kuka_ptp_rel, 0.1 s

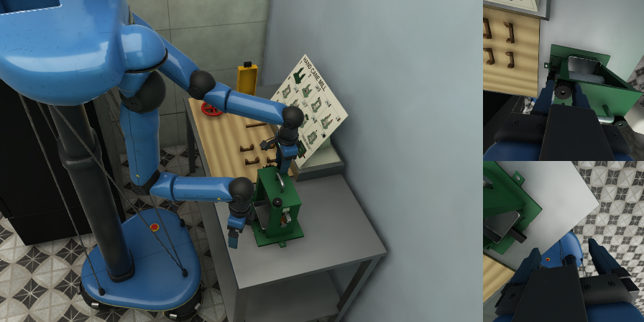R joints 40 -12 123 0 -111 0, 290 -390 143, 0 0 -100, -64 -77 0, 94. L joints -45 54 40 0 -94 38, 522 -235 224, -1 1 -100, -13 -99 0, 39. Torso joints 746. Base. Camera -37 -1017 1253, 31 61 -73, 92 -39 6

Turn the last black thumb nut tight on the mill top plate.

L: PTP_REL {A1 -0.08, A2 0.07, A3 -0.15, A4 -0.15, A5 -0.02, A6 12.08}
